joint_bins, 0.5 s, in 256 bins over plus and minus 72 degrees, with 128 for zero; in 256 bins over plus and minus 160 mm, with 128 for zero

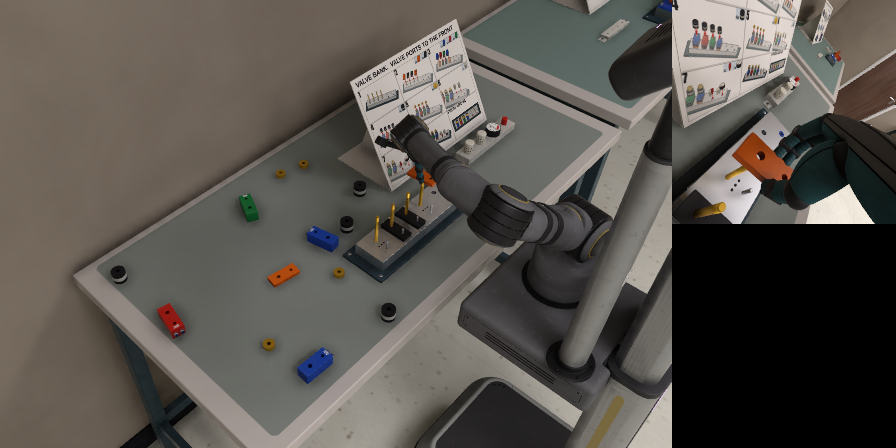R joints -82 57 -90 114 24 61 72, 426 -10 150, 0 1 -100, 5 -100 -1, 24, tips 13 22 104, 20 59 105, 5 59 105. Torso joints 585. Base. Camera -228 969 1173, 49 -50 -71, -72 -69 0

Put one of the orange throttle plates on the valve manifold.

128 129 129 130 129 127 130 31 128 128 128 128 128 128 128 128 128 128 128 128 128
